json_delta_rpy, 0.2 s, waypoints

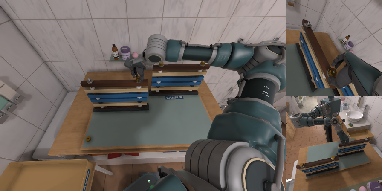R 505 -254 1145, 1 -1 -100, 100 5 1, 35, tips 14 21 124, 23 72 125, 6 72 125, -9 40 66, -21 39 59. Base. Head -32 50. Camera 118 -46 1519, 55 -34 -76, -53 -85 0

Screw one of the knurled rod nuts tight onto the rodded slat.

{"arm": {"position": {"x": -0.2, "y": -0.1, "z": -0.2}, "rotation": {"roll": 0.1, "pitch": 0.0, "yaw": -0.1}, "grip": 0.30, "thumb": {"thumb_x": 1.0, "thumb_y": 5.0, "thumb_z": 0.0}, "index": {"index_x": 0.0, "index_y": -4.0, "index_z": 0.0}, "middle": {"middle_x": 0.0, "middle_y": -5.0, "middle_z": 0.0}, "ring": {"ring_x": 0.0, "ring_y": 0.0, "ring_z": 0.2}, "little": {"little_x": 0.3, "little_y": 0.0, "little_z": -0.4}}}
